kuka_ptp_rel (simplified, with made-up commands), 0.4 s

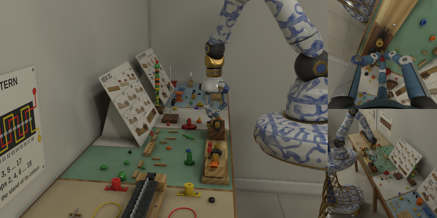R joints -12 27 -42 130 33 34 -55, 373 -146 111, 0 0 -100, 100 1 0, 7, tips 0 -11 146, 9 5 146, -11 7 146. Torso joints 566. Base. Camera 349 1173 503, 15 -95 -27, -99 -16 -1

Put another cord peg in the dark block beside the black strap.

PTP_REL {A1 0.82, A2 0.56, A3 0.83, A4 0.03, A5 0.97, A6 -0.44, A7 -0.65}
GRIP(0.0)
